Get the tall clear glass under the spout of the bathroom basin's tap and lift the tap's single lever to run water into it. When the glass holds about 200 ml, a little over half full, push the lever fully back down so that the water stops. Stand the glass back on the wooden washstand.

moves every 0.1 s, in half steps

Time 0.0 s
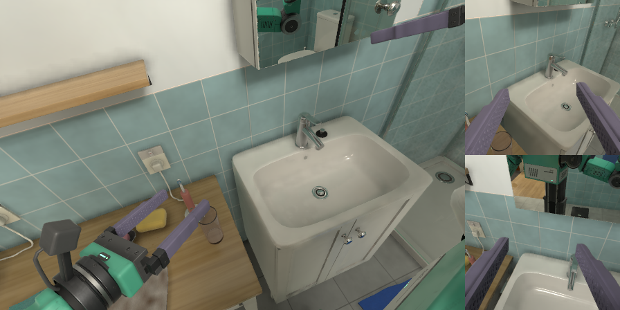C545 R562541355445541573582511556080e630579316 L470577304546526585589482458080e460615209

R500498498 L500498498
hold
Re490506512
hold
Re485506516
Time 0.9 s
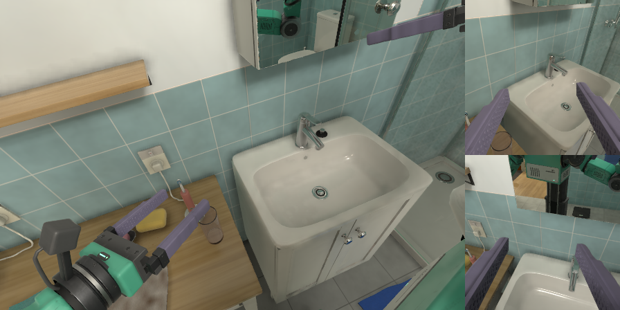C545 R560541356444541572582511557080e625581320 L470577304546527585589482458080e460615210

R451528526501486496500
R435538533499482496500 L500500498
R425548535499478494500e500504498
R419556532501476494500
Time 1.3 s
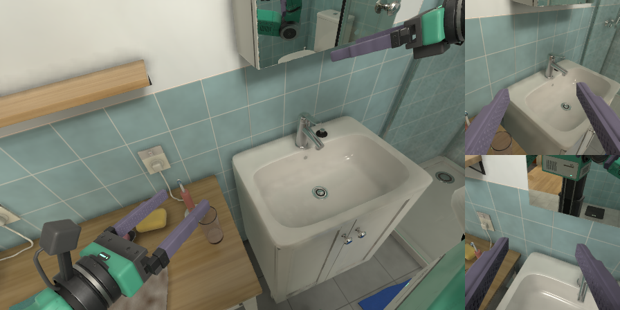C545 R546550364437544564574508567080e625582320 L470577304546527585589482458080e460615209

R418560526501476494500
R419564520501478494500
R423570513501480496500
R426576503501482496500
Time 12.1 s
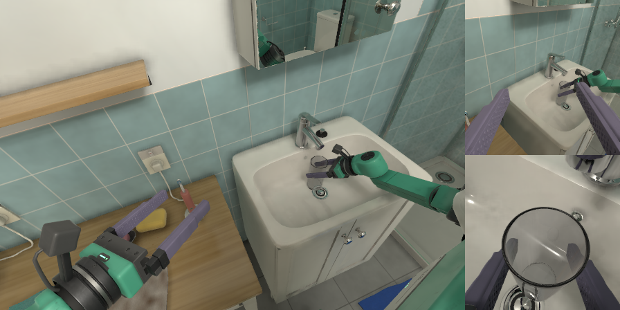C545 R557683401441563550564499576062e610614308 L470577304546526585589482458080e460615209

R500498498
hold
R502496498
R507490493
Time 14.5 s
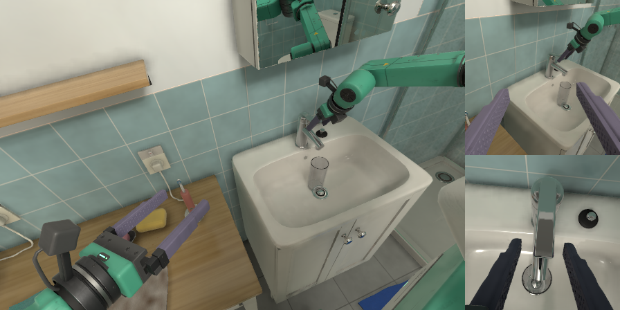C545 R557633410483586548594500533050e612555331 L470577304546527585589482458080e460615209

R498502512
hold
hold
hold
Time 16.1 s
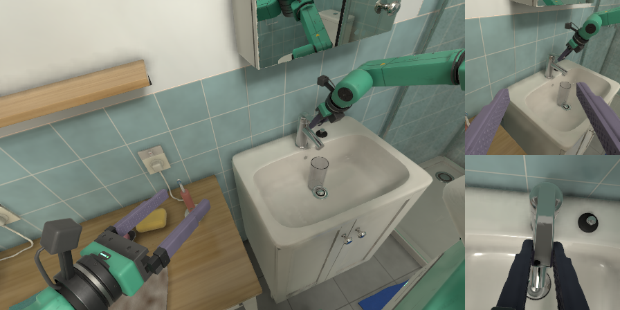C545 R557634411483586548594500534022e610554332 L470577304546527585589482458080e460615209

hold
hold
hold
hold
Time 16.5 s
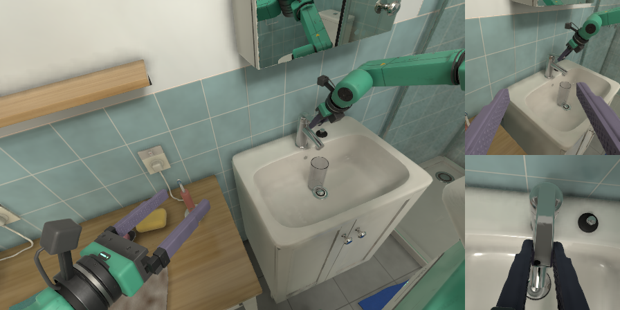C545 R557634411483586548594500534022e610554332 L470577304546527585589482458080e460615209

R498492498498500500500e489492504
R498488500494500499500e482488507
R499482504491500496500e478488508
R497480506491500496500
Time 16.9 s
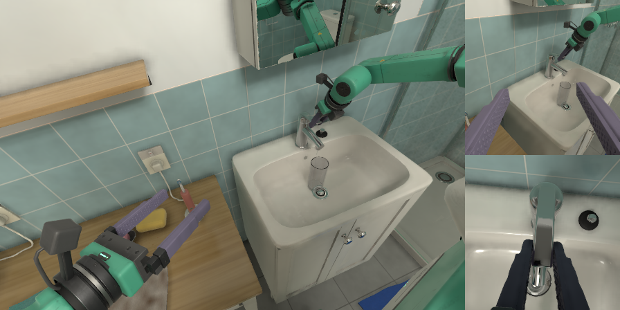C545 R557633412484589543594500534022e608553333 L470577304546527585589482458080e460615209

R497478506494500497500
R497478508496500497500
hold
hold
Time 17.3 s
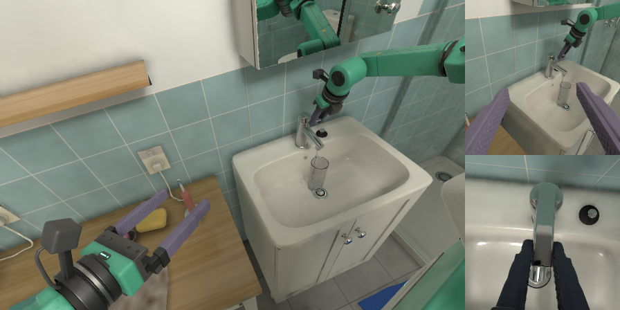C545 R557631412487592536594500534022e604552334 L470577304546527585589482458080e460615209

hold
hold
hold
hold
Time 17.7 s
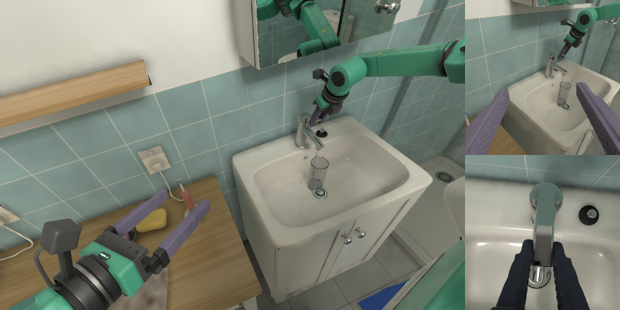C545 R557631412487592537594500534022e604552334 L470577304546527585589482458080e460615209

hold
hold
hold
hold
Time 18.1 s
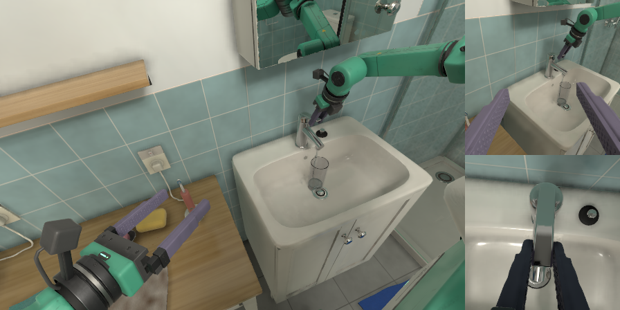C545 R557631412487592537594500534022e604552334 L470577304546527585589482458080e460615209

hold
hold
hold
hold
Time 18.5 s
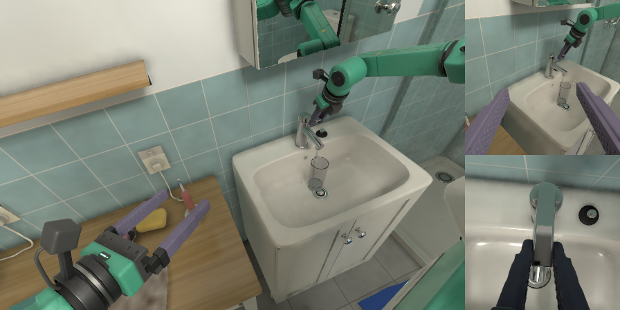C545 R557631412487592537594500534022e604552334 L470577304546527585589482458080e460615209

hold
hold
hold
hold
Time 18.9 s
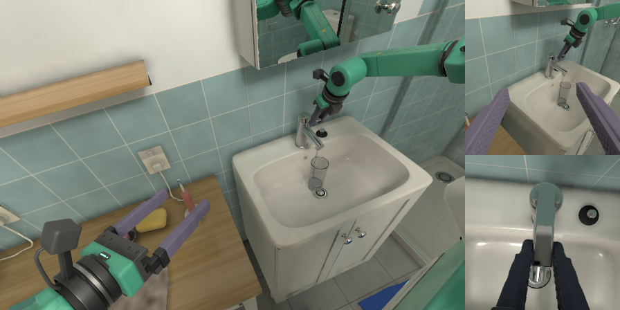C545 R557631412487592537594500534022e604552334 L470577304546527585589482458080e460615209

hold
hold
hold
hold
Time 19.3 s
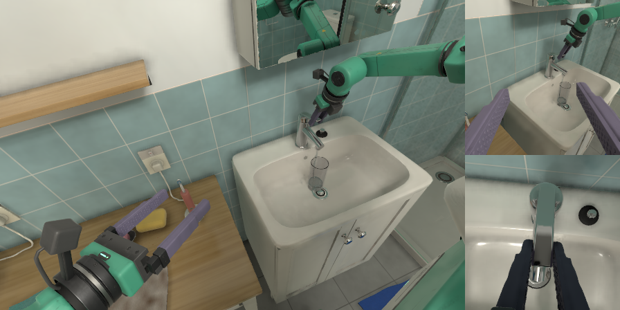C545 R557631412487592537594500534022e604552334 L470577304546527585589482458080e460615209

hold
hold
hold
hold
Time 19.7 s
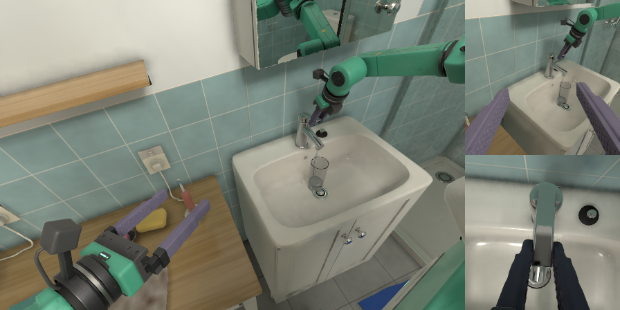C545 R557631412487592537594500534022e604552334 L470577304546527585589482458080e460615209

hold
hold
hold
hold
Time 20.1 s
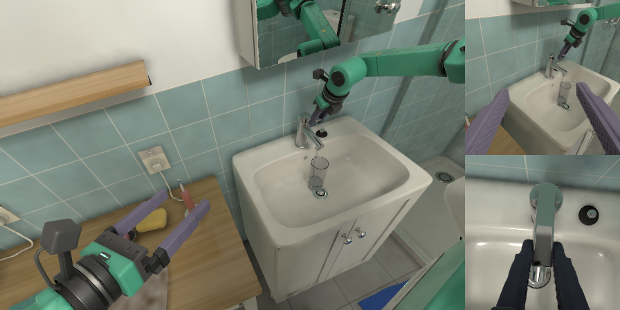C545 R557631412487592537594500534022e604552334 L470577304546527585589482458080e460615209

hold
hold
hold
hold
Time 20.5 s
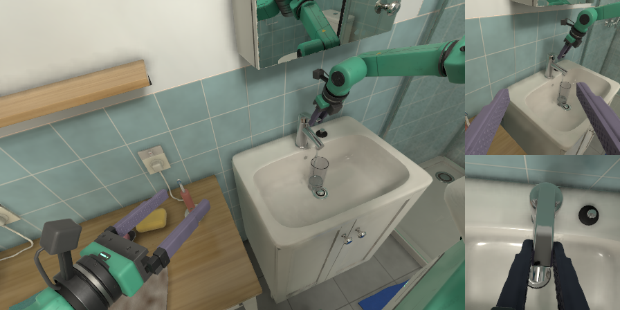C545 R557631412487592537594500534022e604552334 L470577304546527585589482458080e460615209

hold
hold
hold
hold
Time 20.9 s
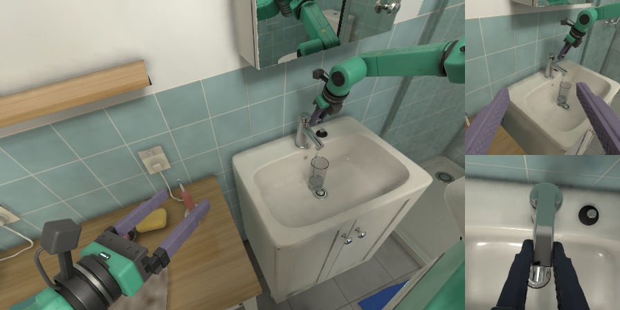C545 R557631412487592537594500534022e604552334 L470577304546527585589482458080e460615209

hold
hold
hold
hold
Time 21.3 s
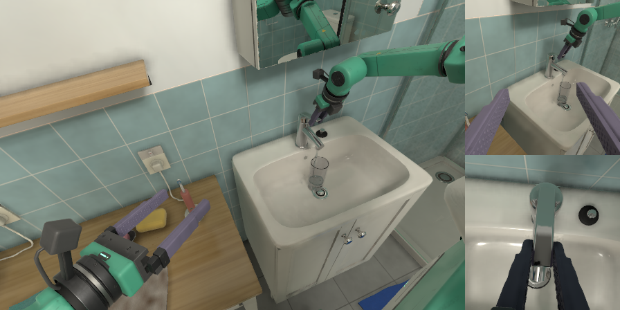C545 R557631412487592537594500534022e604552334 L470577304546527585589482458080e460615209

hold
hold
hold
hold
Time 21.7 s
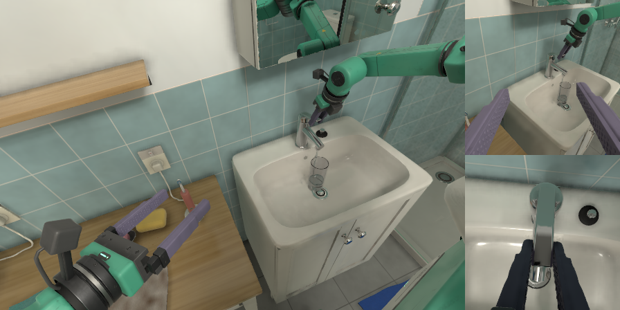C545 R557631412487592537594500534022e604552334 L470577304546527585589482458080e460615209

hold
hold
hold
hold
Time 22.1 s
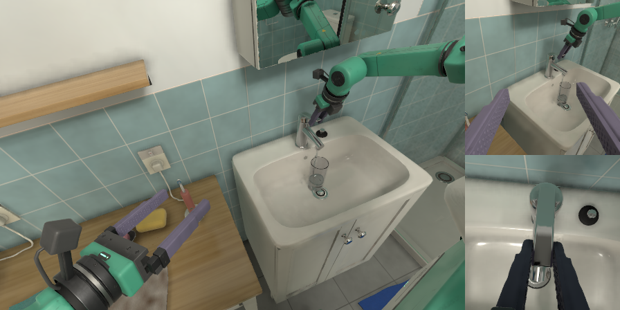C545 R557631412487592537594500534022e604552334 L470577304546527585589482458080e460615209

hold
hold
hold
hold
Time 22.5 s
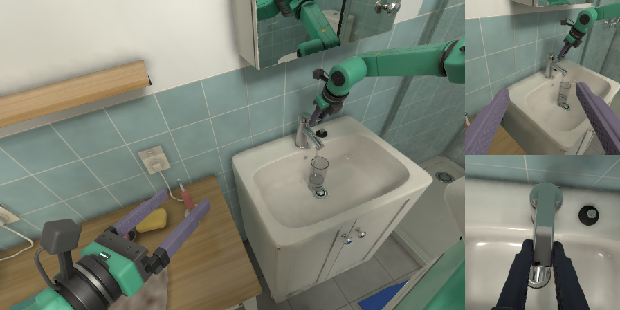C545 R557631412487592537594500534022e604552334 L470577304546527585589482458080e460615209

hold
hold
hold
hold
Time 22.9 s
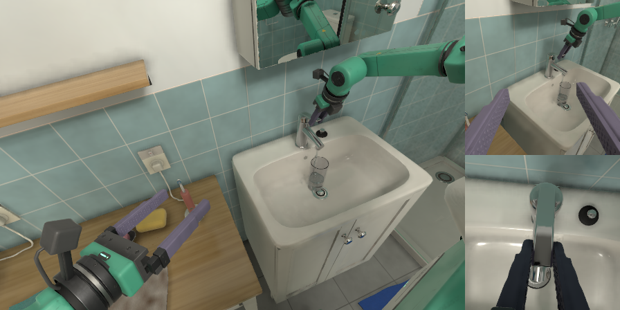C545 R557631412487592537594500534022e604552334 L470577304546527585589482458080e460615209

hold
hold
hold
hold
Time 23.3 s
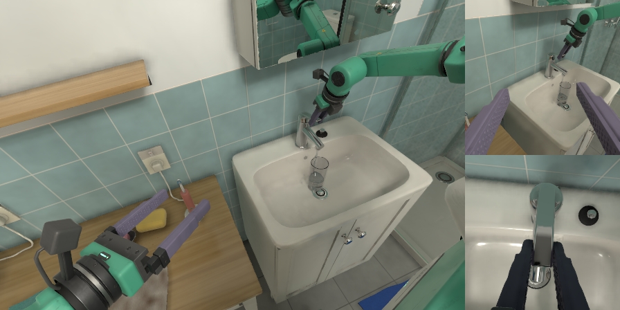C545 R557631412487592537594500534022e604552334 L470577304546527585589482458080e460615209

hold
hold
hold
hold
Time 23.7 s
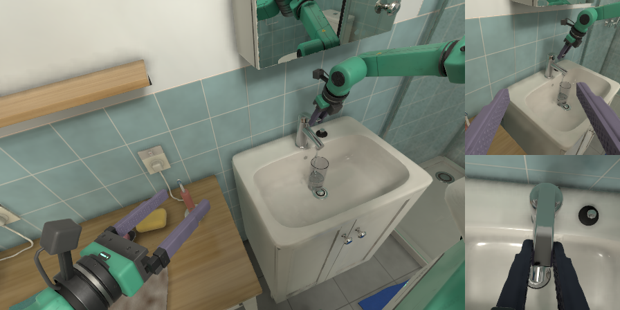C545 R557631412487592537594500534022e604552334 L470577304546527585589482458080e460615209

hold
hold
hold
hold
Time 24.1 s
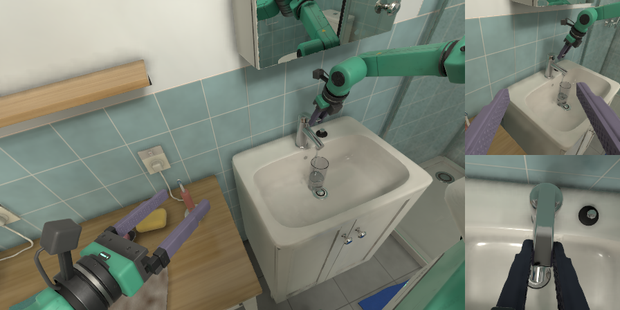C545 R557631412487592537594500534022e604552334 L470577304546527585589482458080e460615209

hold
hold
hold
hold
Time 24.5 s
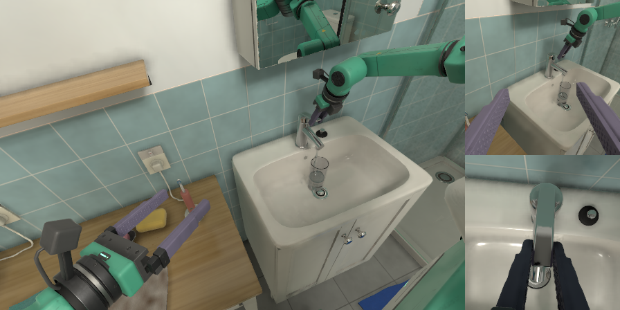C545 R557631412487592537594500534022e604552334 L470577304546527585589482458080e460615209

hold
hold
hold
hold
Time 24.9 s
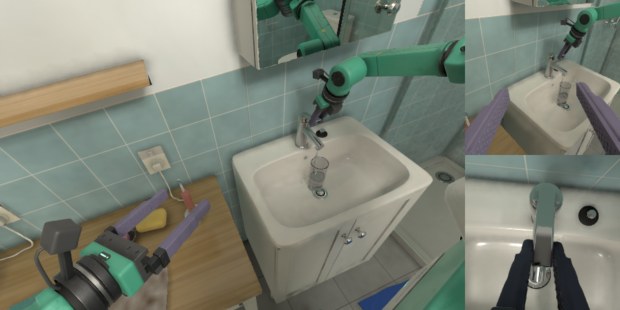C545 R557631412487592537594500534022e604552334 L470577304546527585589482458080e460615209

hold
hold
hold
hold
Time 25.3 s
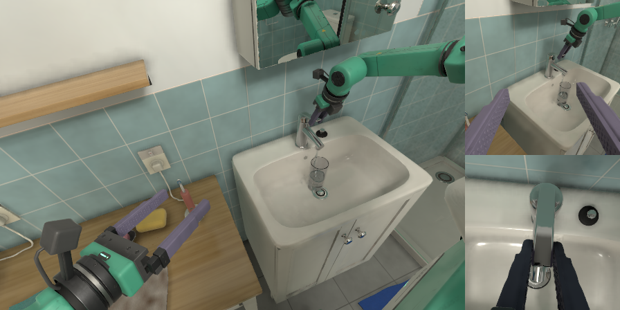C545 R557631412487592537594500534022e604552334 L470577304546527585589482458080e460615209

hold
hold
hold
hold
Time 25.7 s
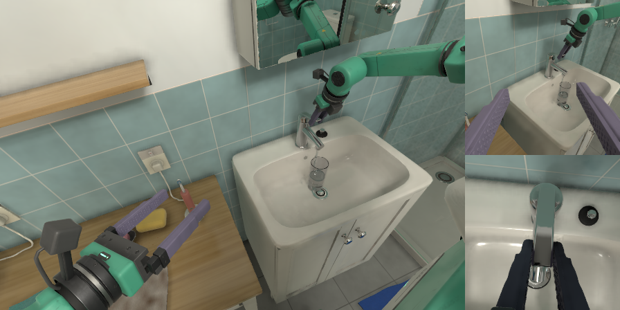C545 R557631412487592537594500534022e604552334 L470577304546527585589482458080e460615209

hold
hold
hold
hold
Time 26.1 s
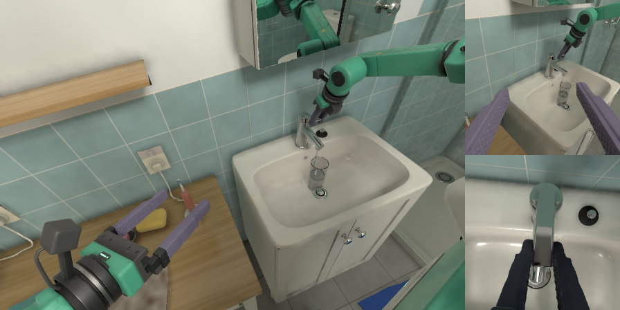C545 R557631412487592537594500534022e604552334 L470577304546527585589482458080e460615209

hold
hold
hold
hold
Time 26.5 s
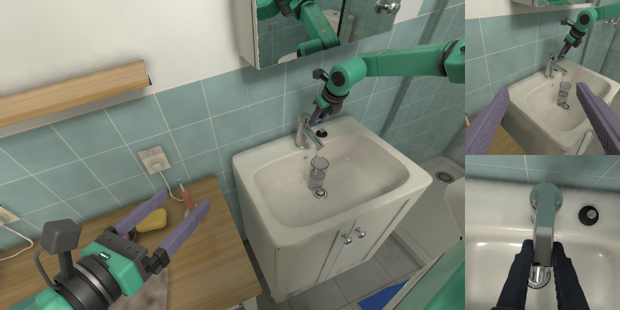C545 R557631412487592537594500534022e604552334 L470577304546527585589482458080e460615209

hold
hold
hold
hold
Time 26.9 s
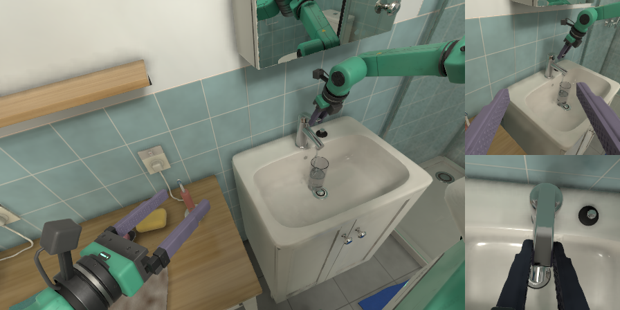C545 R557631412487592537594500534022e604552334 L470577304546527585589482458080e460615209

hold
hold
hold
hold
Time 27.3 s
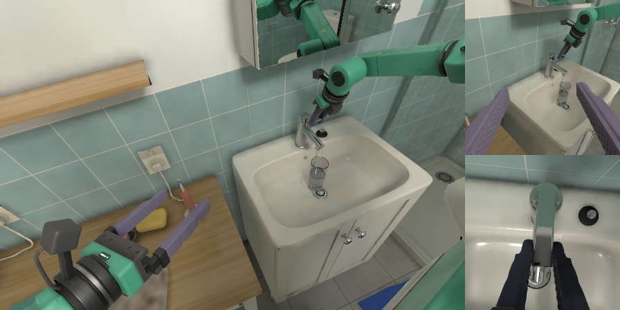C545 R557631412487592537594500534022e604552334 L470577304546527585589482458080e460615209

R499490504509500504500
R500496502513500504500
R502504500515500505500
R503512496515500505500
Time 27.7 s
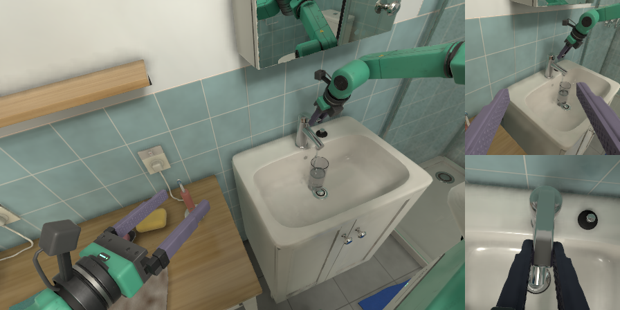C545 R557631412485589543594500534022e607552333 L470577304546526585589483458080e460615209

R503518494513500504500
R503520492511500504500
R504522491508500503500
R504520491504500503500
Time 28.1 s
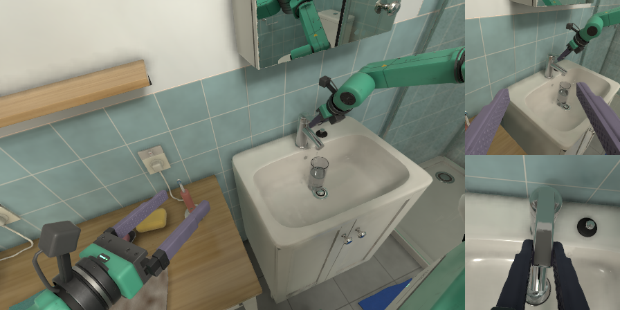C545 R557633412481583553594500533022e610552331 L470577304546526585589482458080e460615209

R504518491500500500500
hold
hold
hold
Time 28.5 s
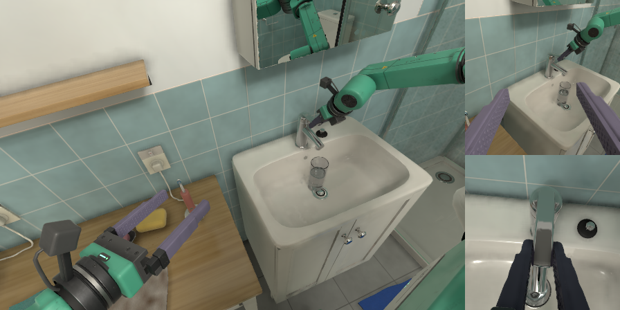C545 R557634412481582554594500534022e611552331 L470577304546527585589482458080e460615209

R504518491498500500528
hold
hold
hold
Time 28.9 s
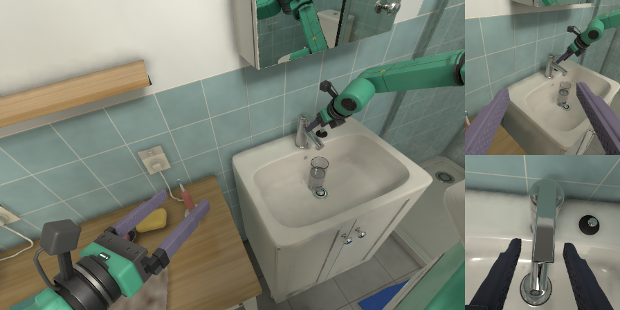C545 R557636411481583553594500534050e610552331 L470577304546527585589482458080e460615209

R503494496498500500500
R502486498494500497500
R500482500489500496500
R501486492
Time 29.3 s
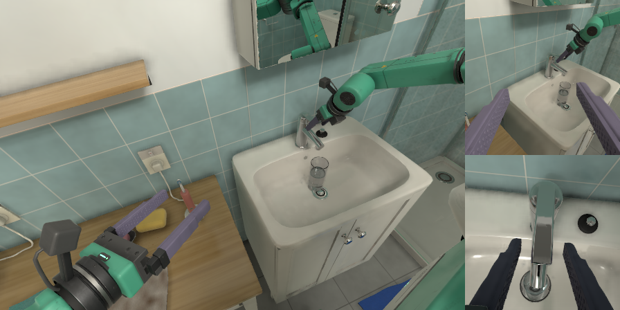C545 R557634411482585549594500534050e610552331 L470577304546527585589483458080e460615209

R506490479
R517492460500498500500
R526494448502496500500
R525500452506492503500
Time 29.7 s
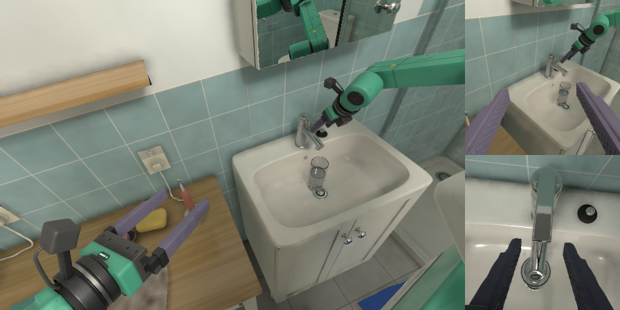C545 R560633404482585549594500535050e617552327 L470577304546527585589482458080e460615209

R520508465506490503500
R521512471504490503500
R519512473504490503500
R509510471505488505500
